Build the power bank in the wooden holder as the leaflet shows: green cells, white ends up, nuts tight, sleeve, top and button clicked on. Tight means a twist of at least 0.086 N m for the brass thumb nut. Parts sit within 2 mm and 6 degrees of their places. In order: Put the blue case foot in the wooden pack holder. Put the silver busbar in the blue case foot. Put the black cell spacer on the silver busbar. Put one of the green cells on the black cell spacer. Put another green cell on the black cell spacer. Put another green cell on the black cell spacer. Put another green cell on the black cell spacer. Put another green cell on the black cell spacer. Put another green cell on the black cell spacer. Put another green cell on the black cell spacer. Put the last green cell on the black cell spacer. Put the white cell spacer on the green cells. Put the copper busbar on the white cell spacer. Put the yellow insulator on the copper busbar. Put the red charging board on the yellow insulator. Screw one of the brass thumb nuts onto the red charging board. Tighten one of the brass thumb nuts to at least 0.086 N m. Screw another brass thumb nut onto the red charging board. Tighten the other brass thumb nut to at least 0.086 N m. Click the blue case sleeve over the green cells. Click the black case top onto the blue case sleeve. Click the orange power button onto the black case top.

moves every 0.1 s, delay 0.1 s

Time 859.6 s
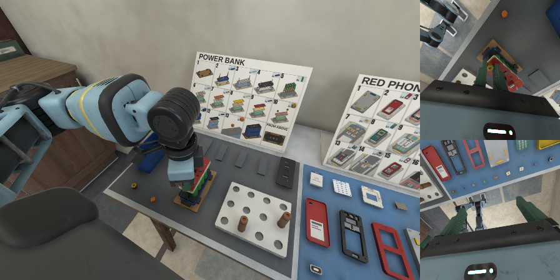C543 R594563240500600501588501452110e627533175 L482596305500600501499499600015e407551321 E528543

hold
L500500500500501500500
hold
hold
L500500500500500500515
L500500500500500500507
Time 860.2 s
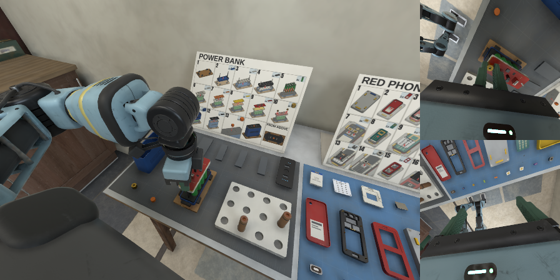C543 R594563240500600501588501452110e627533175 L482596305500600500509500600014e407551321 E528543

hold
hold
L500494500
L500485500
L500482500500494500505
